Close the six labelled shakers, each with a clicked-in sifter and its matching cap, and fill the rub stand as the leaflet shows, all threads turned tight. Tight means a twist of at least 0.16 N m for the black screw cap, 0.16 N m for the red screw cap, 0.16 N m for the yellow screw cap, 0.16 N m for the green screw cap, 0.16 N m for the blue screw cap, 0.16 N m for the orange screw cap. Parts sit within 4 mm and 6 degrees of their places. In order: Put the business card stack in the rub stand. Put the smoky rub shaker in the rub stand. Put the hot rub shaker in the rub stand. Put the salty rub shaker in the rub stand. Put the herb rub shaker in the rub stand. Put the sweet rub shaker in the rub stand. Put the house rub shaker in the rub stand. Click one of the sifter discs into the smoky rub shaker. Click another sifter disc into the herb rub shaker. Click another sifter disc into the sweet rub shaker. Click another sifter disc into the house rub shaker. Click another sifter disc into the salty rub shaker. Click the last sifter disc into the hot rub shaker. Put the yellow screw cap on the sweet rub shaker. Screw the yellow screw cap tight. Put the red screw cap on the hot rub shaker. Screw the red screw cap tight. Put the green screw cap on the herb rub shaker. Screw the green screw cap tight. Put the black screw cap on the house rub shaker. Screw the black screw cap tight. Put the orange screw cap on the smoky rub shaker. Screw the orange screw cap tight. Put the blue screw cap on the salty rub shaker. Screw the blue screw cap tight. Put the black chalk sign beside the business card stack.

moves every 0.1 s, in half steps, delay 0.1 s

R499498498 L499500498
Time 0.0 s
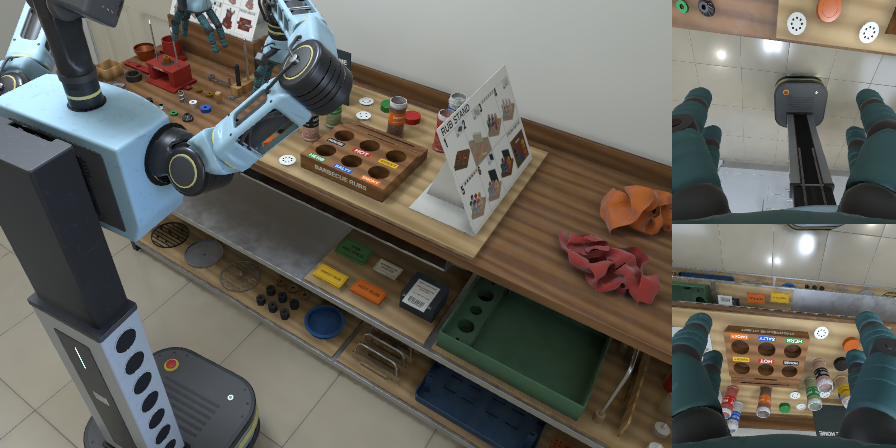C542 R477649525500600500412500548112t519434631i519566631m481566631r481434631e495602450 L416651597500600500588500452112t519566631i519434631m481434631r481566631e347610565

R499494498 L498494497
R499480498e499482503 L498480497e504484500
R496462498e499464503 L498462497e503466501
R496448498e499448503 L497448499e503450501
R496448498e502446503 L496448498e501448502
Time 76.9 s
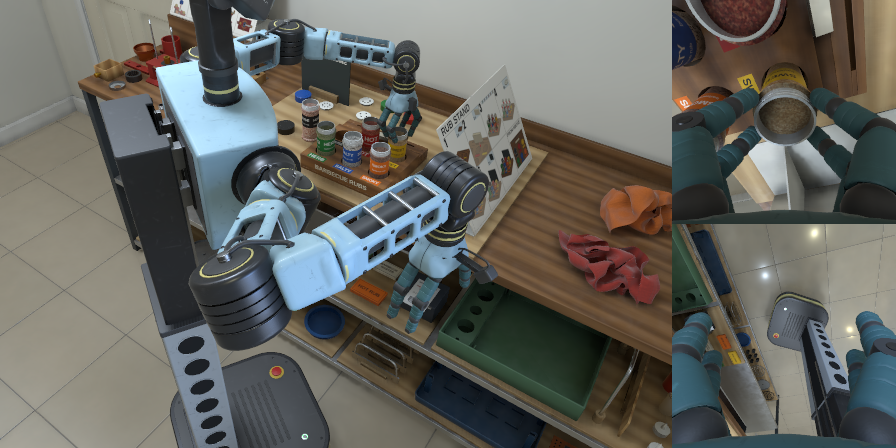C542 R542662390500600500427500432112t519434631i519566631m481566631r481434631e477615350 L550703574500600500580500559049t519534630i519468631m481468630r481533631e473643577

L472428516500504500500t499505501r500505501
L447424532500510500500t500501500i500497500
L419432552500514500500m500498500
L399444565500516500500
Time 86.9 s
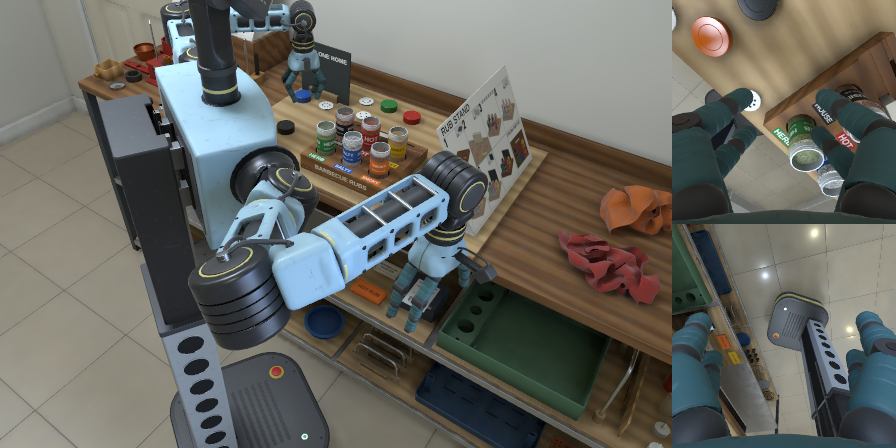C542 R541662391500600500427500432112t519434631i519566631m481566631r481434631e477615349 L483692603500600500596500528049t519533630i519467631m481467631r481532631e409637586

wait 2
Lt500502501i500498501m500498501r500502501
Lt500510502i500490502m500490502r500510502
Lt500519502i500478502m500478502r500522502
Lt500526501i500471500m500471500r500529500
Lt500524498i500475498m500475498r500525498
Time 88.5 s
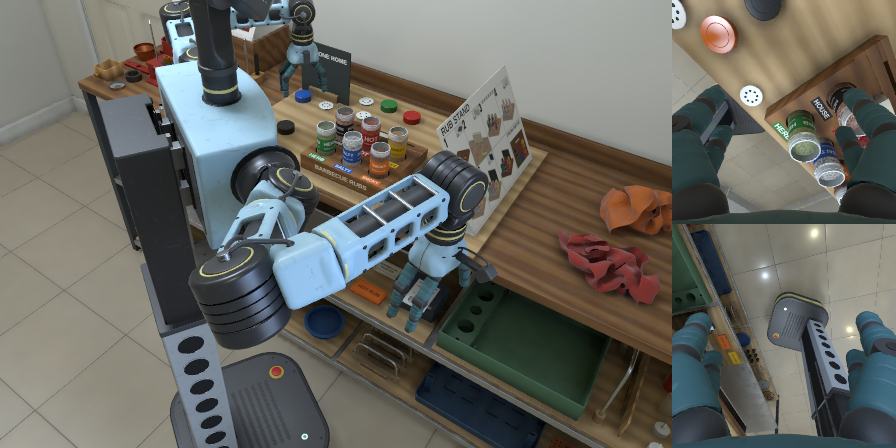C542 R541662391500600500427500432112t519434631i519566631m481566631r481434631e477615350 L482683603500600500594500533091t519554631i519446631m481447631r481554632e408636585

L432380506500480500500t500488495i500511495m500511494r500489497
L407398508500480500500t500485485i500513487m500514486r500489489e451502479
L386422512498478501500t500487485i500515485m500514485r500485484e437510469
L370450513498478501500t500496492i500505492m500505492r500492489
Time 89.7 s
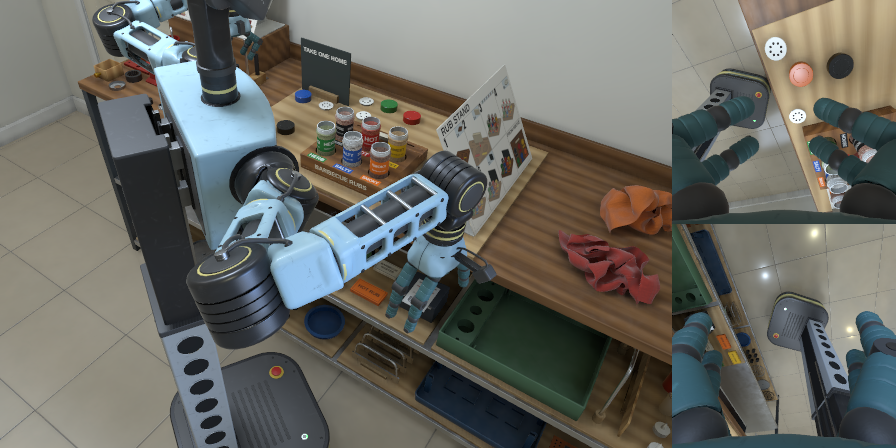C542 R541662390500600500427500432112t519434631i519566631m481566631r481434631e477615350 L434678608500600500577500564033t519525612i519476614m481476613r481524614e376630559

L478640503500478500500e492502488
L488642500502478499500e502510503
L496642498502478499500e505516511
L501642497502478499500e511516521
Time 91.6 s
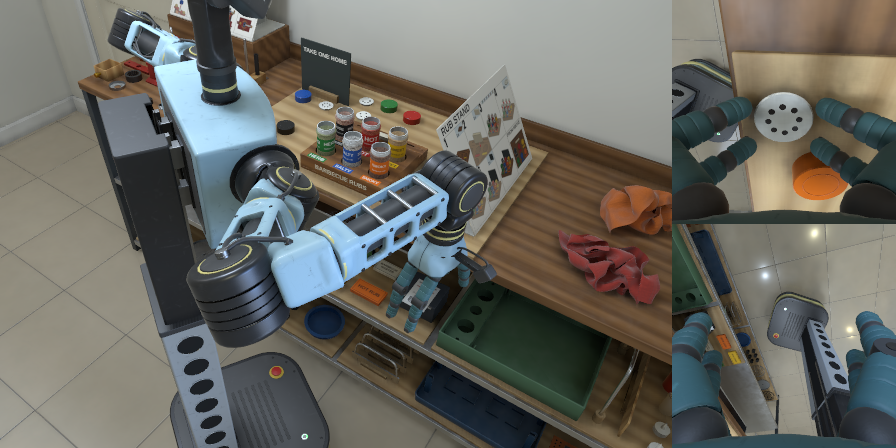C542 R541662390500600500427500432112t519434631i519566631m481566631r481434631e477614350 L431735609500600501555499583044t518530614i519470614m481470614r481530614e383635569

L502500499
hold
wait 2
L499508498
L499516498498500501500
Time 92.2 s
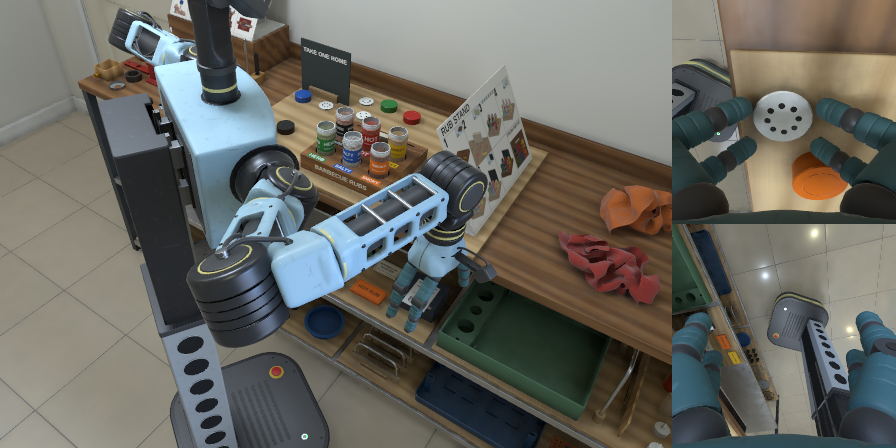C542 R541662390500600500427500432112t519434631i519566631m481566631r481434631e477614350 L432735609500600501555499583044t518530614i519470614m481470614r481530614e384635569

L499522498
L499520498
L499514498
hold
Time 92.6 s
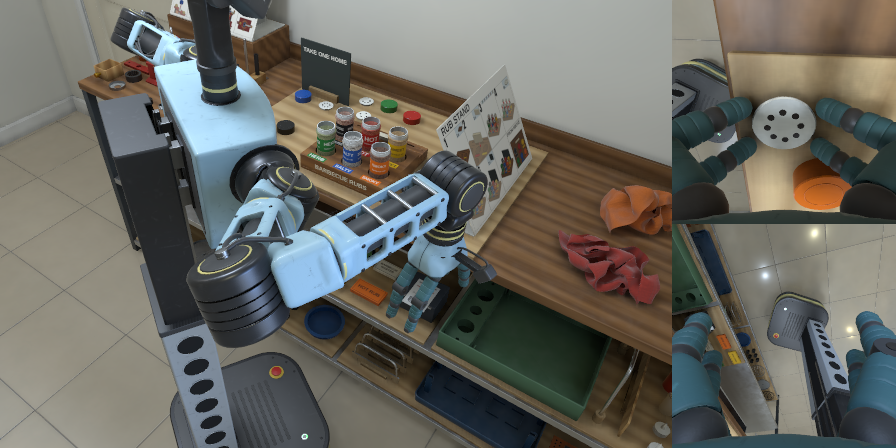C542 R541662391500600500427500432112t519434631i519566631m481566631r481434631e477614350 L432738609500600500555500583044t518530614i519470614m481470614r481530614e385636570

hold
Lt500497497i500504497m500504497r500496497
hold
Lt500497497r500497497
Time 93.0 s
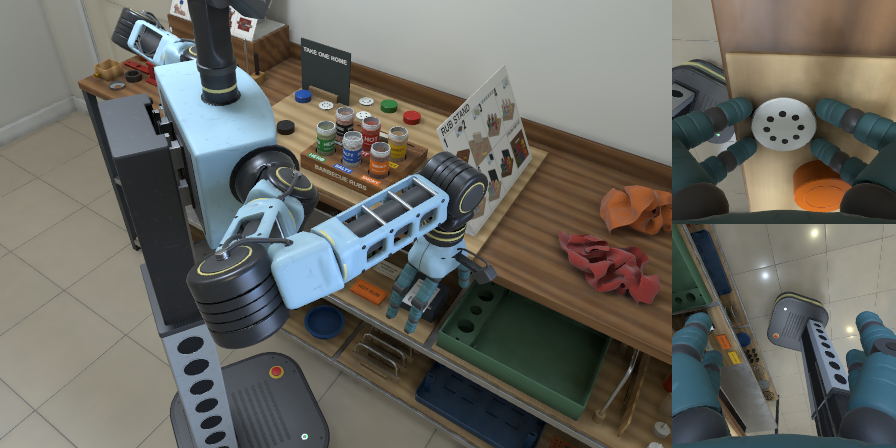C542 R541662390500600500427500432112t519434631i519566631m481566631r481434631e477614350 L431738609500600500555500583041t519528613i519471613m481471613r481529613e385636570

Lt500497497i500503497m500503497r500497497
Lt500497498i500503498
L500500500t500496499i500503498m500503498r500497498
Lt500499500i500502500m500502500r500498500
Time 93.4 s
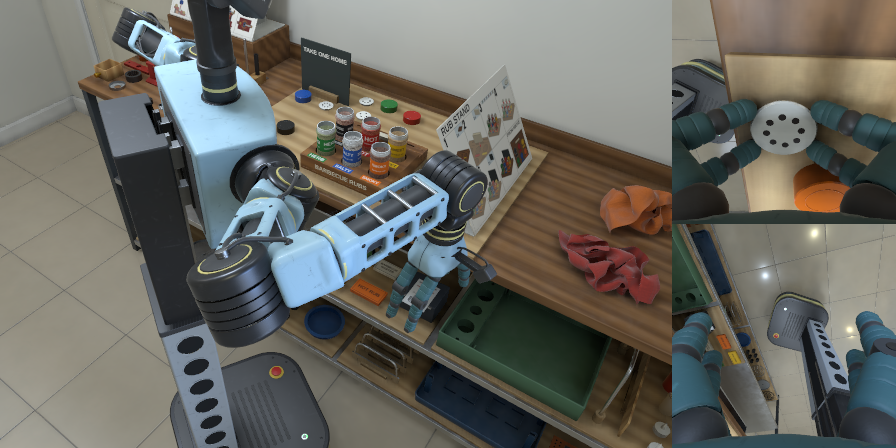C542 R541662391500600500427500432112t519434631i519566631m481566631r481434631e477614350 L431738609500600500555500583034t519525610i519474610m481474610r481525610e385636571

Lt500497499i500505498m500505498r500495498
Lt500495497i500509496m500509496r500492496
Li500509496m500509496r500491496
L500498500
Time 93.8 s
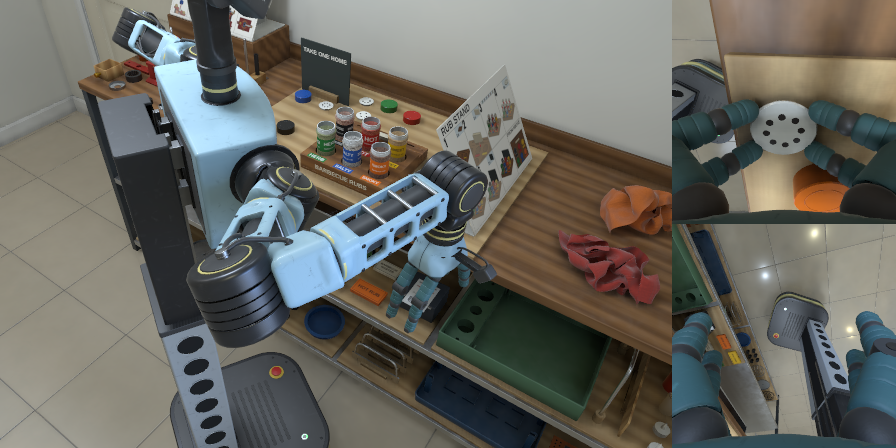C542 R541662390500600500427500432112t519434631i519566631m481566631r481434631e477614350 L431738609500600500555500583031t519523609i519476609m481477609r481523609e385636571

L500486500t500499500i500502500m500502500r500498500
L502472499t500497500i500502499m500502499r500497499
L505448497i500503499m500503499e476496475
L510428493t500496499i500505498m500504498r500495498
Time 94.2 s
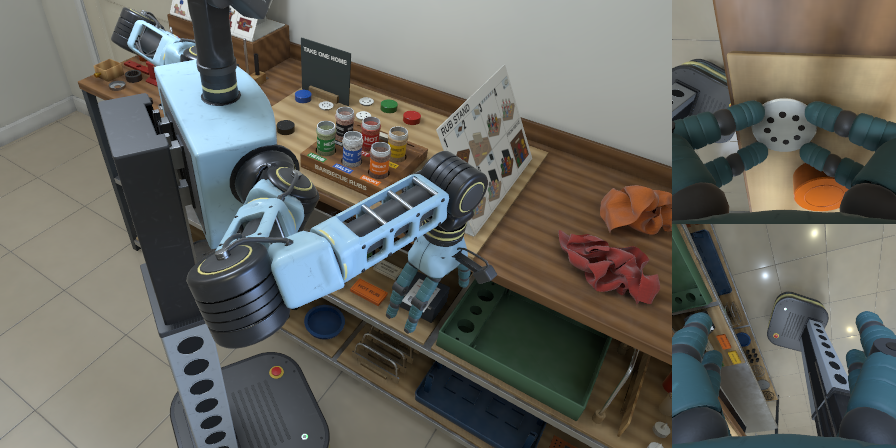C542 R541662391500600500427500432112t519434631i519566631m481566631r481434631e477614350 L432736609500600500555500583026t519521608i519479609m481480608r481520608e384635569

L521408489t500495498i500506497m500505497
L536396482m500506497r500494497
L557392470t500494498i500507496m500507497r500493497
L576396460t500494497i500508495m500508496r500493496e500498500
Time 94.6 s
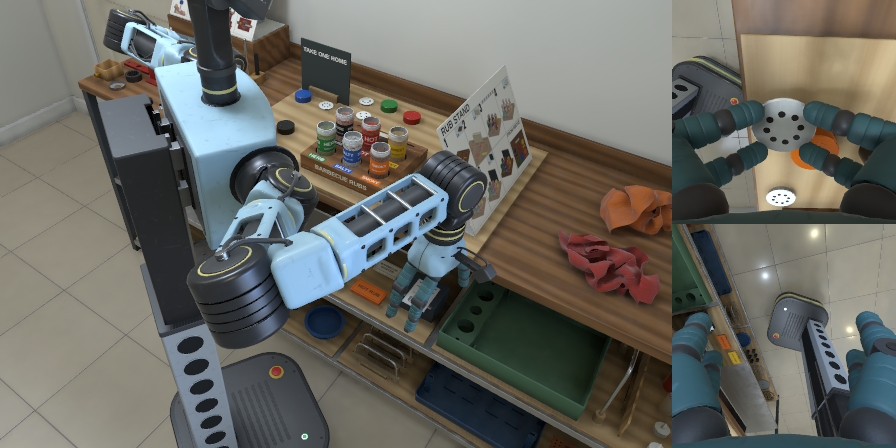C542 R541662390500600500427500432112t519434631i519566631m481566631r481434631e477615350 L436720606500600500555500583025t519520608i519479609m481480608r481520608e380633565

L594408451
L609422444i500509495r500493496
L617438438
L625452435
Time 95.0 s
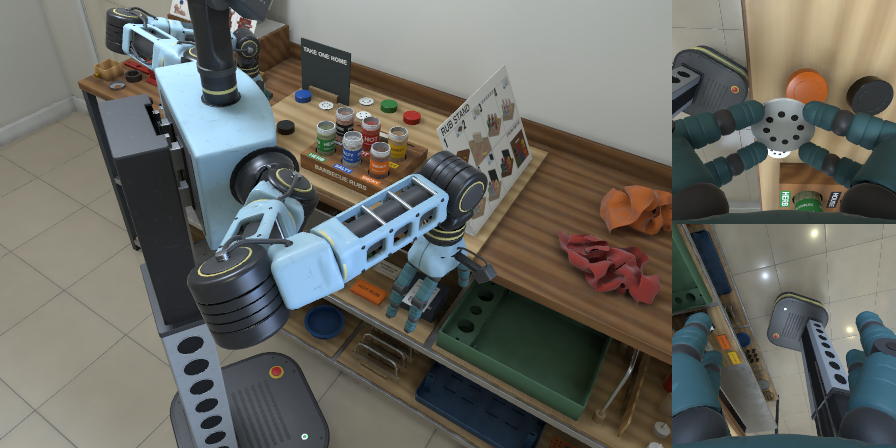C542 R541662390500600500427500432112t519434631i519566631m481566631r481434631e477615350 L450708599500600500555500583025t519520609i519479609m481480608r481519608e384634569

L627464434
L627472432
L629480431
L629484431
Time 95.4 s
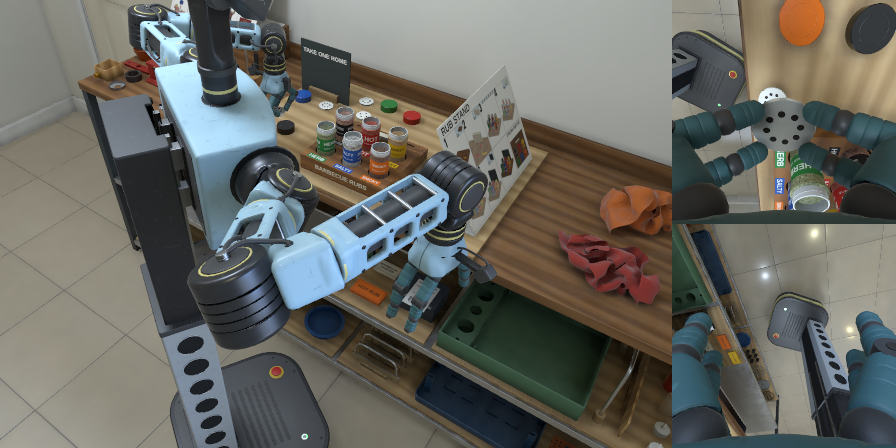C542 R541662391500600500427500432112t519434631i519566631m481566631r481434631e477615350 L469702589499600500555500583025t519520609i519479609m481480608r481519608e397636580

L629486431
L629488431
L629488431e636510540
L629490431
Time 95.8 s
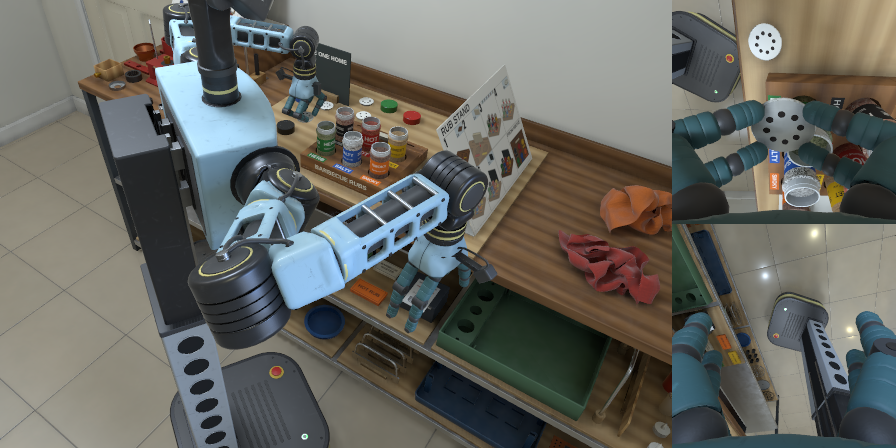C542 R541662391500600500427500432112t519434631i519566631m481566631r481434631e477615350 L490700579499600500555501583025t519520609i519479609m481480608r481519608e418639588

L629490431
L629490431
L629492431
L627494432
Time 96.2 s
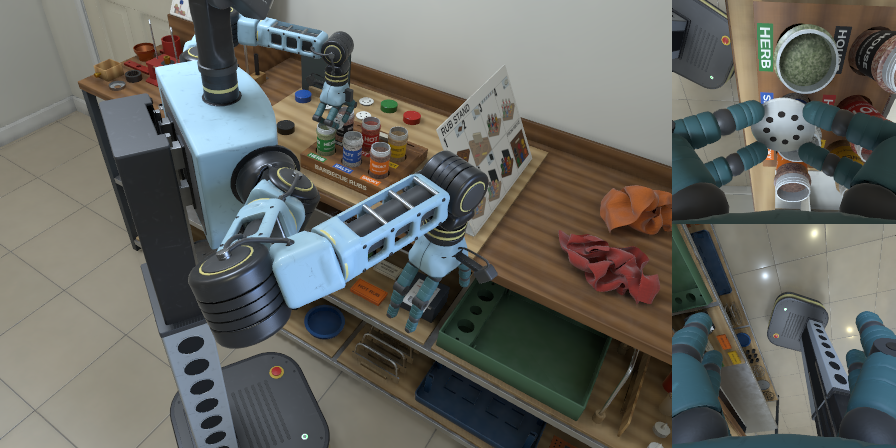C542 R542662391500600500427500432112t519434631i519566631m481566631r481434631e477614350 L511698568499600500555501583025t519520609i519479609m481480608r481519608e441640590

L624498434
L616504436
L592516450
L564526466
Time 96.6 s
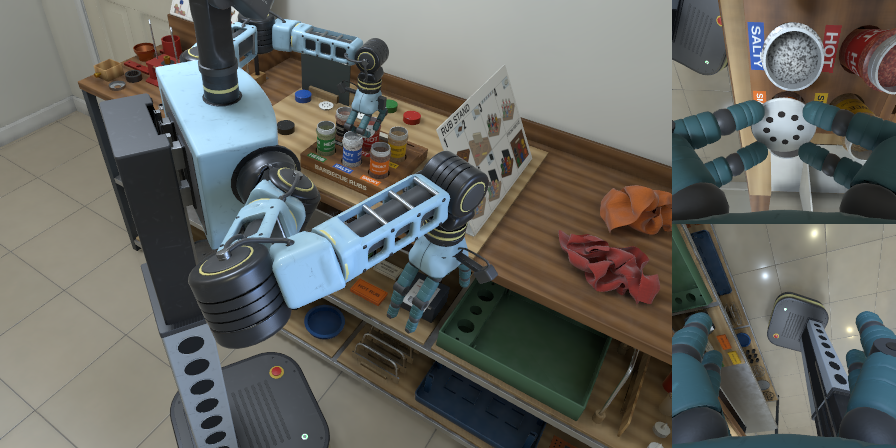C542 R542662390500600500427500432112t519434631i519566631m481566631r481434631e477614350 L530698558499600500555501583025t519520609i519479609m481480608r481519608e461641584

L533524481
hold
hold
hold
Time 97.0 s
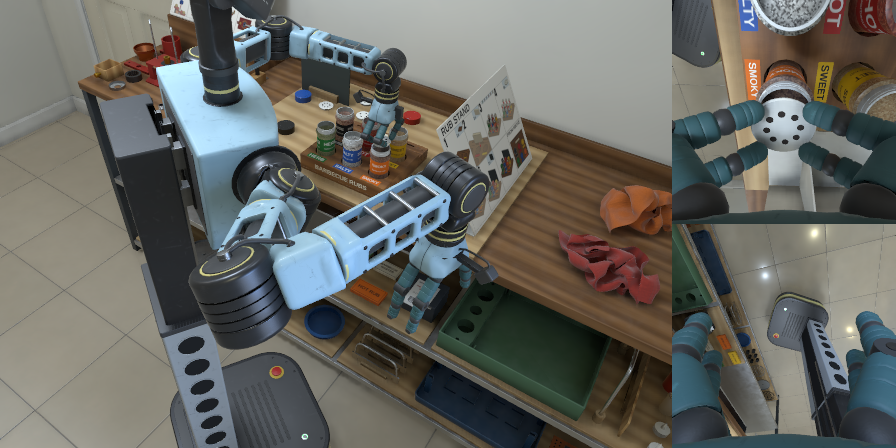C542 R542662390500600500427500432112t519434631i519566631m481566631r481434631e477614350 L537702554499600500555501583025t519520609i519479609m481480608r481519608e465643582

hold
hold
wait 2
L495498503
hold
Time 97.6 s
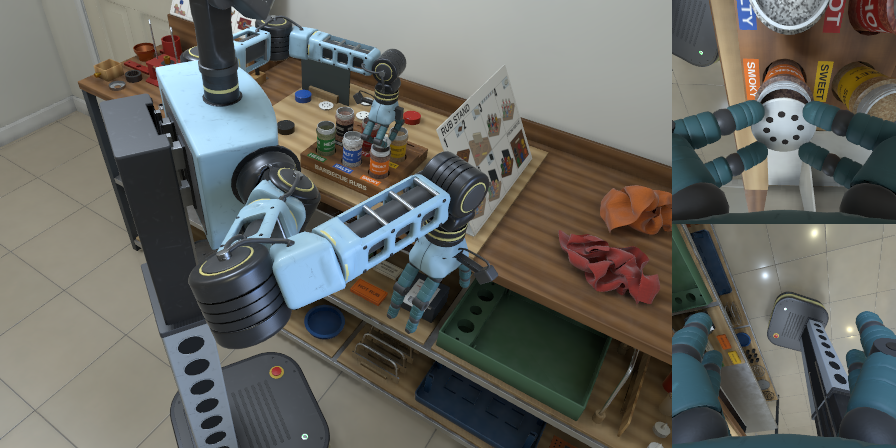C542 R542662390500600500427500432112t519434631i519566631m481566631r481434631e477614350 L537702554500600500555500583025t519520609i519479609m481480608r481519608e465643582

hold
hold
hold
L497510499e500498500
L499520498e502500499
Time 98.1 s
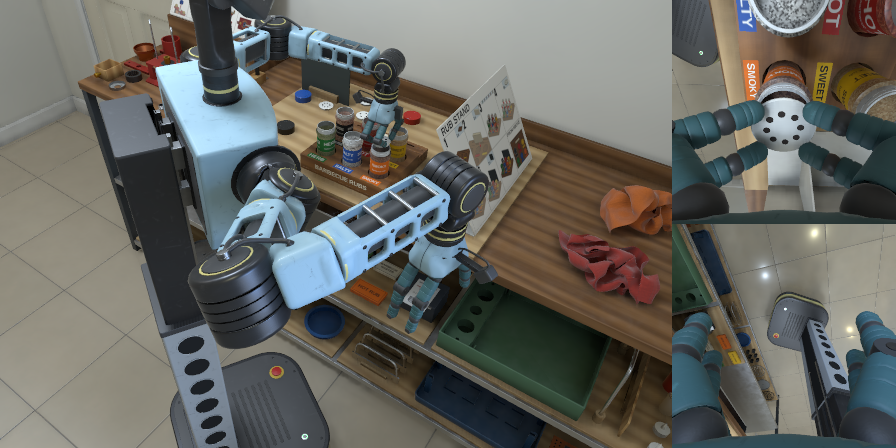C542 R542662390500600500427500432112t519434631i519566631m481566631r481434631e477614350 L536702555500600500555500583025t519520609i519479609m481480608r481519608e465643582

L499526498
L499526498
L497520499
hold
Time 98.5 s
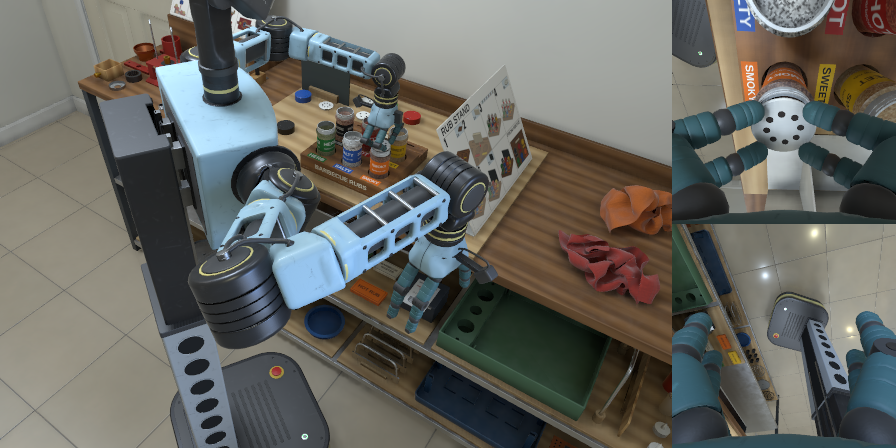C542 R542662390500600500427500432112t519434631i519566631m481566631r481434631e477614350 L536706554500600500555500583025t519520609i519479609m481480608r481519608e465643582

Lt500497498i500506497m500505497r500496497
Lt500502500i500500499m500499500r500501500
Lt500505501i500496501m500496501r500505501
Lt500505502i500495502m500494502r500506502
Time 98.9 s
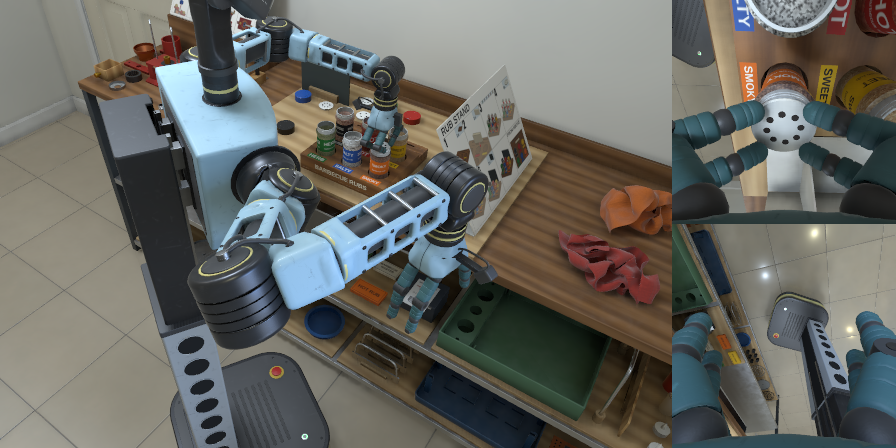C542 R541662390500600500427500432112t519434631i519566631m481566631r481434631e477614350 L536706554500600500555500583026t519521608i519479608m481479608r481520608e465643582

Lt500505502i500494502m500494502r500507502
Lt500505502m500497501r500506502
Li500499500
L498502501r500504502
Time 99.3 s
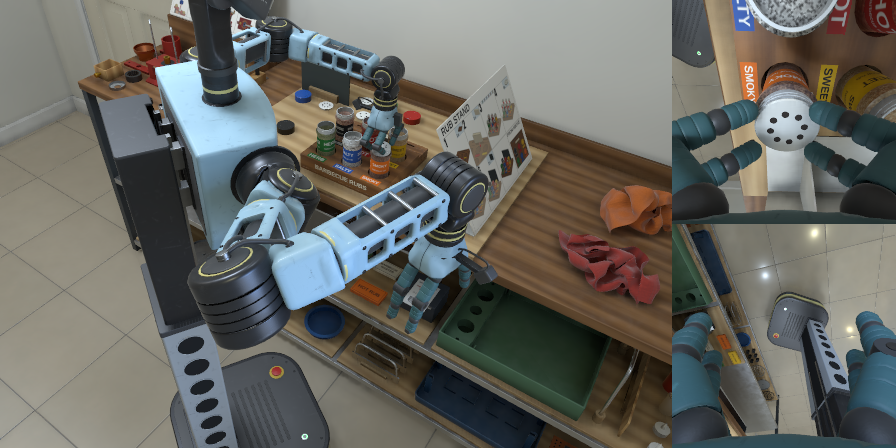C542 R541662390500600500427500432112t519434631i519566631m481566631r481434631e477614350 L536706554500600500555500583034t519525609i519474610m481475610r481525609e465643582

L498496501
L497488502t500497500i500505499m500504499r500501500
L497488502i500509499
Lt500491499i500504499m500504499
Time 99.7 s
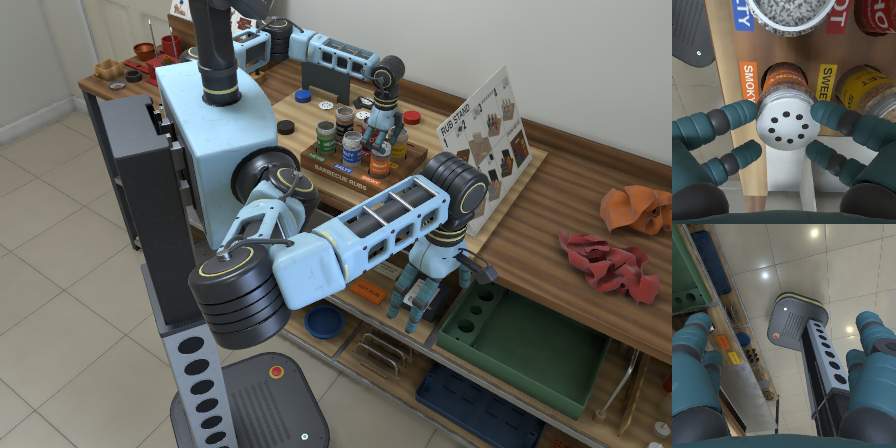C542 R542662390500600500427500432112t519434631i519566631m481566631r481434631e477614350 L536705554500600500555500583032t519525610i519476610m481476609r481526610e465643582

L497494499t500494500i500505500m500505500
Lt500495500i500504500m500505500r500500501
Lt500497500m500505500
Lt500498499i500502499m500502499r500497499
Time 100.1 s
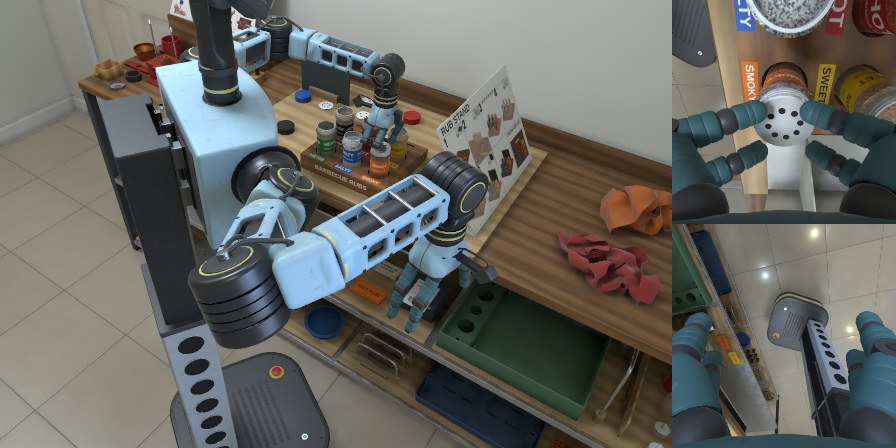C542 R541662390500600500427500432112t519434631i519566631m481566631r481434631e477614350 L536704554500600500555500583018t519517609i519483609m481482609r481525610e465643582

Lt500496497i500504497m500504497r500493496
Lt500499500i500501500m500501500r500491499
Lt500499499i500503499m500503499r500499499
Lt500502502i500499502m500500502r500497502
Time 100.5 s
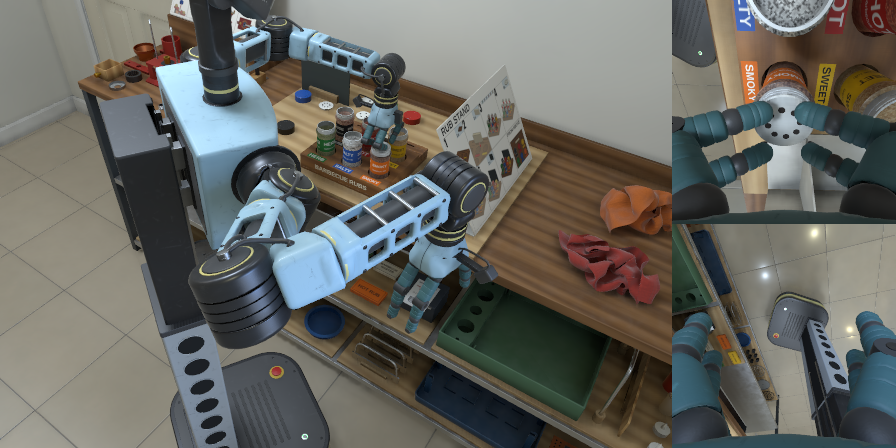C542 R542662390500600500427500432112t519434631i519566631m481566631r481434631e477614350 L536704554500600500555500583013t519515608i519486608m481485608r481519608e465643582

L498506501r500497501
L498512501t500501501i500498501
L498520501r500498500
L497522499
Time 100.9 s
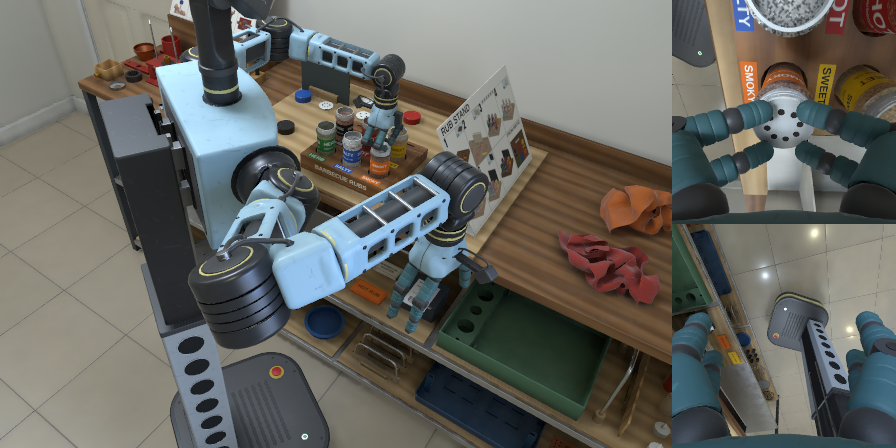C542 R541662390500600500427500432112t519434631i519566631m481566631r481434631e477614350 L537705554500600500555500583015t519516609i519484609m481484609r481516609e465643582

L497526499
L497530499
Lt500501501
L496526501t500501502i500499502m500499502r500500502
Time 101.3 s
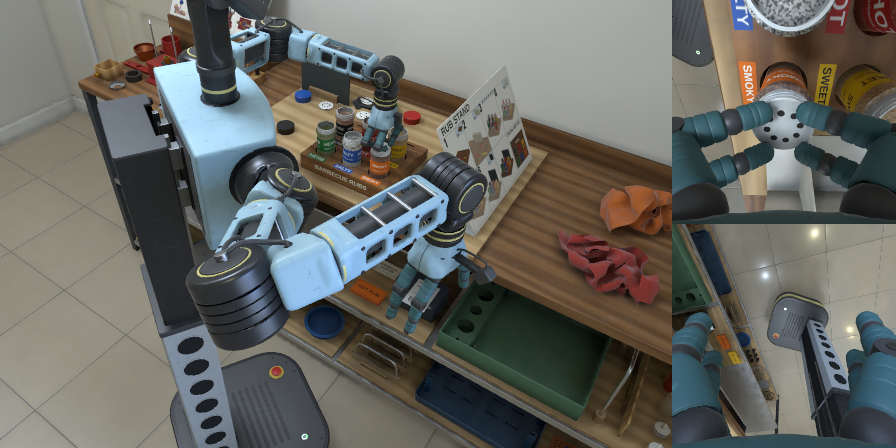C542 R541662390500600500427500432112t519434631i519566631m481566631r481434631e477614350 L537706554501600500555499583015t519516607i519485607m481485607r481516607e466643582

L496520501
L497514502t500501503i500498503
L497512502m500498503r500500503
Lt500501503i500498503
Lt500501503i500498503m500498503r500500503
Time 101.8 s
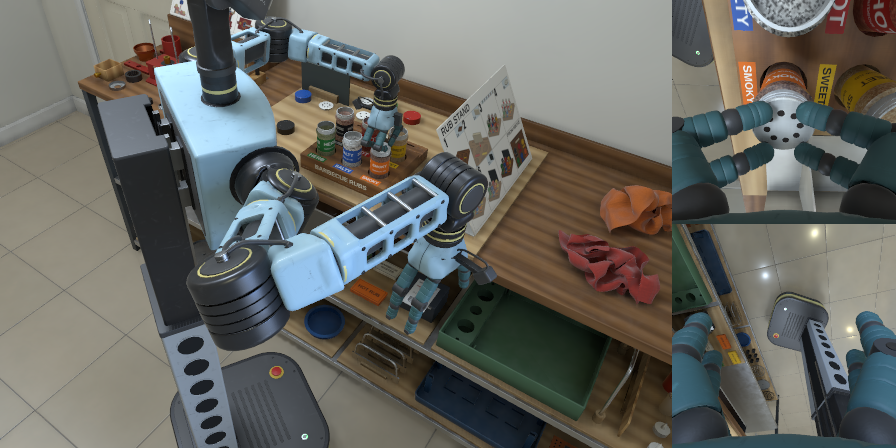C542 R541662390500600500427500432112t519434631i519566631m481566631r481434631e477614350 L537706555501600500555500583015t519515608i519484608m481484608r481516609e465643582

Lt500502503i500498503
Li500498503m500498503
Li500498503
L496510501t500509503i500492503m500492503r500507503
L496490501t500520507i500480507m500480507r500518507
L489464502t500523507i500477507m500477507r500521507
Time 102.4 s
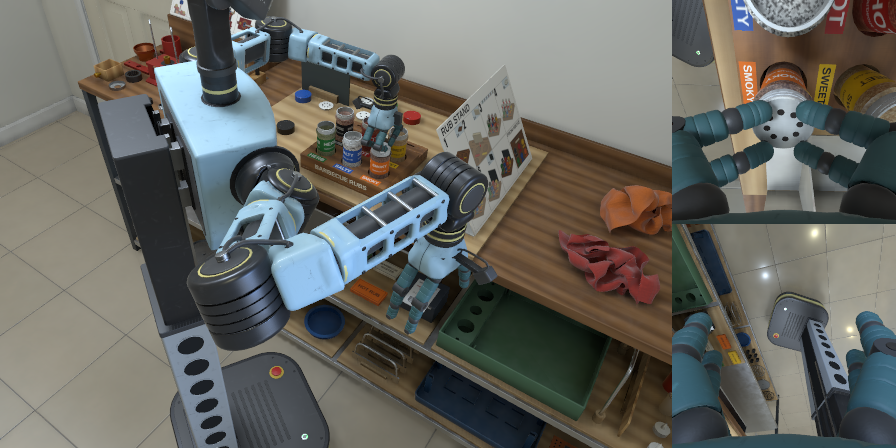C542 R541662390500600500427500432112t519434631i519566631m481566631r481434631e477614350 L536705554500600500555500583024t519520611i519480610m481480610r481519610e465643582

L470444512t500521506i500478506m500478506r500521506
L446432523t500503500i500495501m500495501r500513503
L413438535t500498498i500501498m500501498r500500499
L390452543t500497498i500503498m500503498r500497498
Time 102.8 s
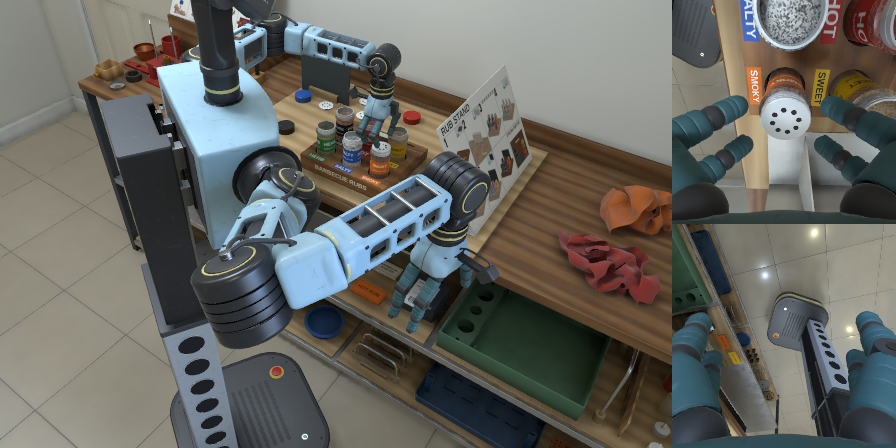C542 R542662390500600500427500432112t519434631i519566631m481566631r481434631e477614350 L530697557500600500555500583048t519532616i519468616m481468616r481534617e459640585

L375468550t500498499
L368480554
L366490554
L366498554
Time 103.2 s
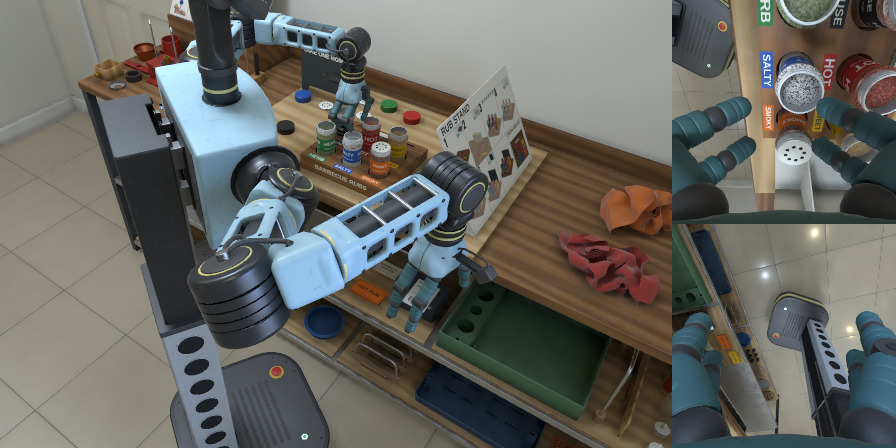C542 R541662390500600500427500432112t519434631i519566631m481566631r481434631e477614350 L509692566501600500555499583045t519530615i519469615m481469615r481531615e438638590

L365508552
L367518553
L371532551
L378550548
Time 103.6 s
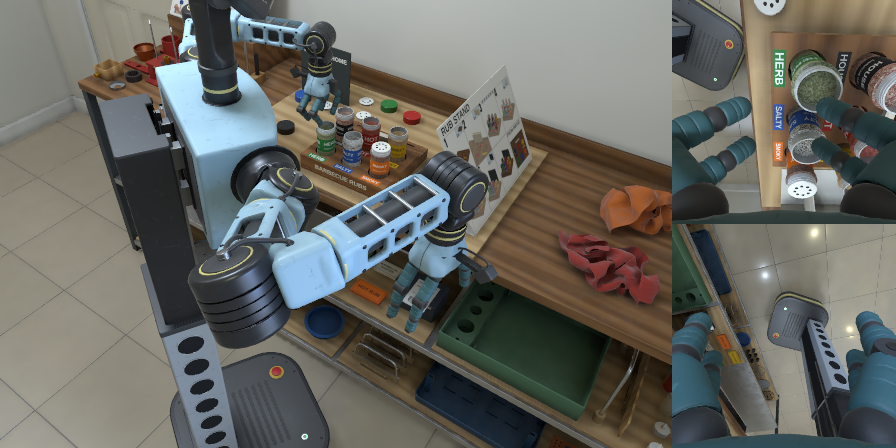C542 R541662390500600500427500432112t519434631i519566631m481566631r481434631e477614350 L491694574501600500555500583045t519530615i519469615m481469615r481531615e415637588

L391572542
L407590537
Re500502500 L428608528e447500473
L445620522
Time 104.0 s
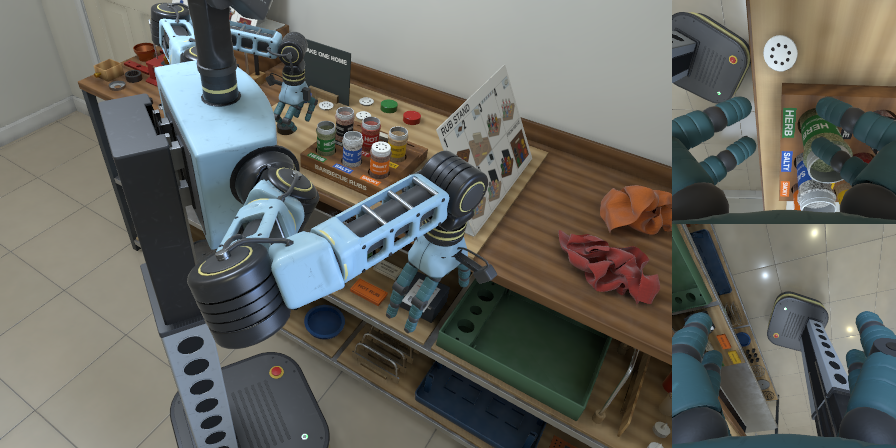C542 R541662390500600500427500432112t519434631i519566631m481566631r481434631e477614350 L475707580500600499555500583045t519530615i519469615m481469615r481531615e401636582

L465628513502500499500
L478626507
L489610502
L496588501
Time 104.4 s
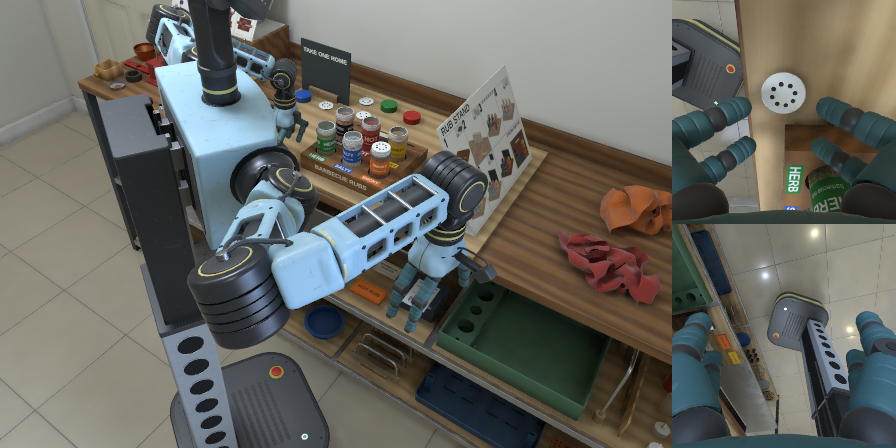C542 R541662391500600500427500432112t519434631i519566631m481566631r481434631e477615350 L471729582500600500555500583045t519530615i519469615m481469615r481531615e403638583

L499556498
hold
hold
hold
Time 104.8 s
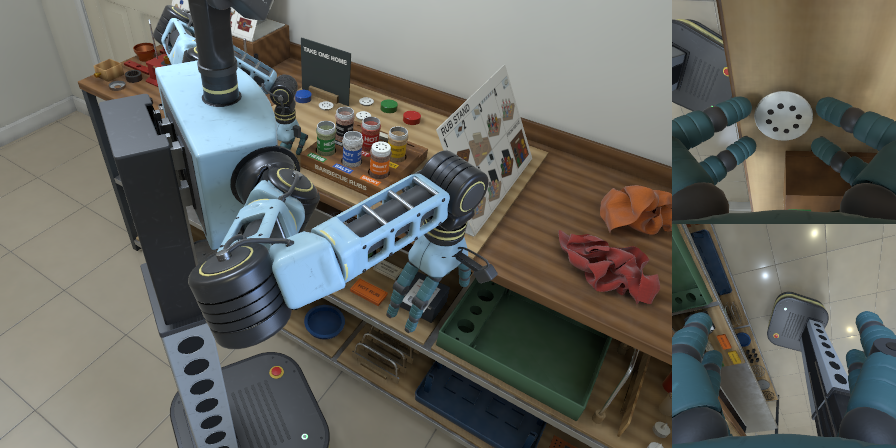C542 R541662391500600500427500432112t519434631i519566631m481566631r481434631e477615350 L471734582500600500555500583045t519530615i519469615m481469615r481531615e406639584

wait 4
L502500499
hold
hold
hold
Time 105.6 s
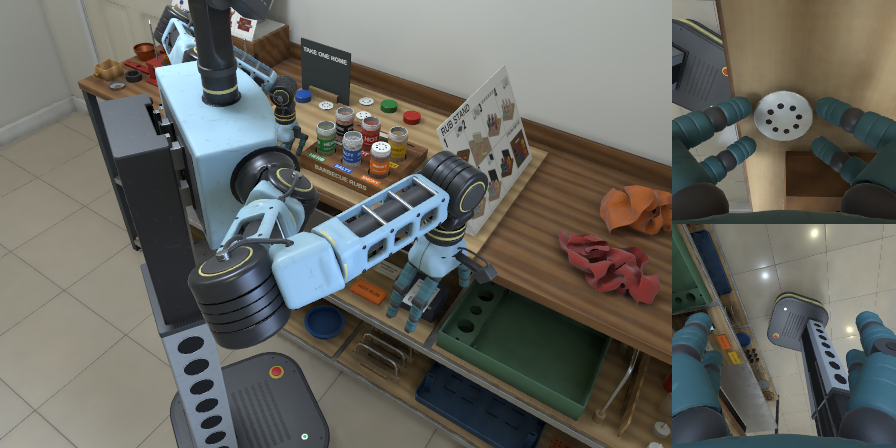C542 R541662390500600500427500432112t519434631i519566631m481566631r481434631e477615350 L471734582501600500555500583045t519530615i519469615m481469615r481531615e406640584

hold
L497508499
L496516498501500502500
L496524498
L499524498
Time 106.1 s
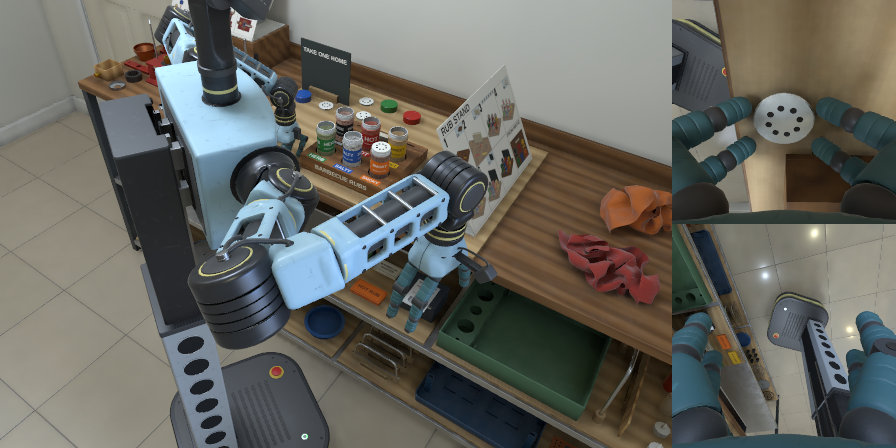C542 R541662390500600500427500432112t519434631i519566631m481566631r481434631e477615350 L471736582500600500555500583045t519530615i519469615m481469615r481531615e407640585

hold
hold
hold
Lt500496496i500504496m500504496r500496496
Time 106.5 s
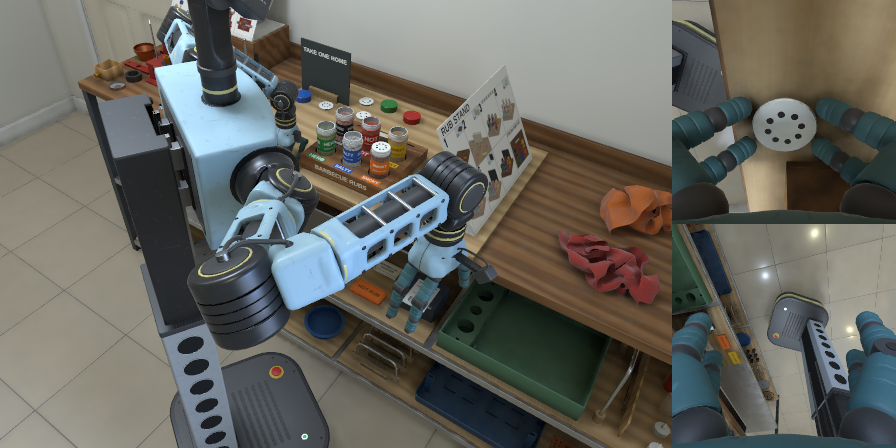C542 R541662390500600500427500432112t519434631i519566631m481566631r481434631e477615350 L471738582500600501555499583044t519530614i519470614m481470614r481531614e408640585

hold
L498506501
Lt500497498i500503498m500503498r500497498
Lt500497498i500503498m500503498r500497498
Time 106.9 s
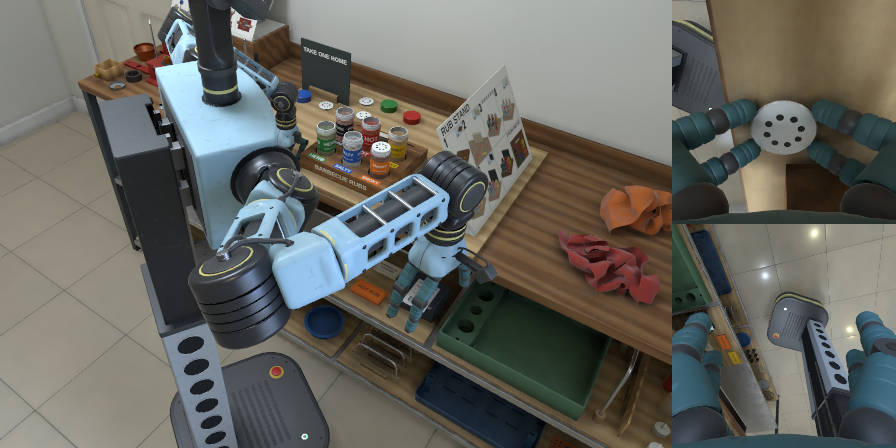C542 R541662391500600500427500432112t519434631i519566631m481566631r481434631e477615350 L471738582500600501555500583036t519526610i519474611m481474611r481526611e408641585

Lt500499500i500501500m500501500r500499500
Lt500498500i500504499m500504499r500496499
Lt500496498i500507497m500507497r500493497
L499496498t500494497i500510496m500510496r500490496
L499486498
L500470500t500497498i500506497m500506497r500494497
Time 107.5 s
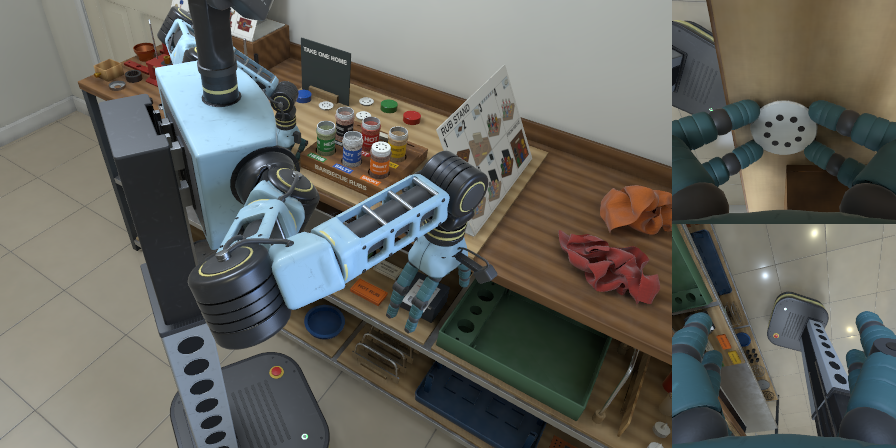C542 R541662390500600500427500432112t519434631i519566631m481566631r481434631e477615350 L471738582500600501555500583026t519522608i519479608m481479608r481521609e408640585

L500452500t500497499i500504498m500504498r500496498
L500430500t500496499i500505498m500505498r500495498
L502410499i500505497r500494497
L504392499t500495498i500506497m500506497
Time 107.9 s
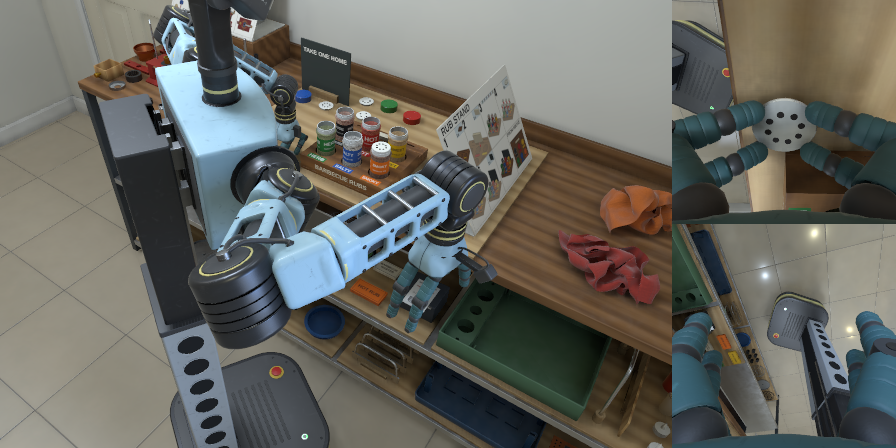C542 R541662391500600500427500432112t519434631i519566631m481566631r481434631e477615350 L471730582500600501555499583026t519521608i519479609m481480608r481521609e403638583

L511376498t500495497i500507496m500507496r500493496
L521368499
L536372496t500494497i500508495m500508495r500492495
L553384497
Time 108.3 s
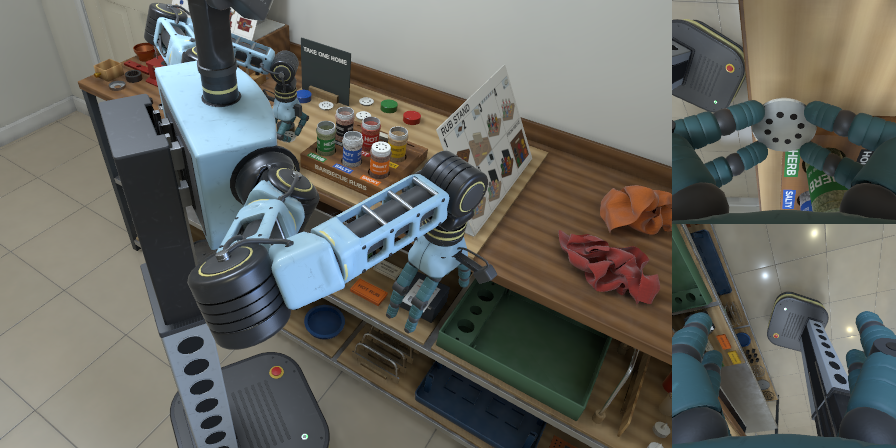C542 R541662390500600500427500432112t519434631i519566631m481566631r481434631e477615350 L474709582500600501555499583026t519521608i519479609m481480608r481520608e400636581

L575412494
L595440496
L610472493
L614496492e617512536
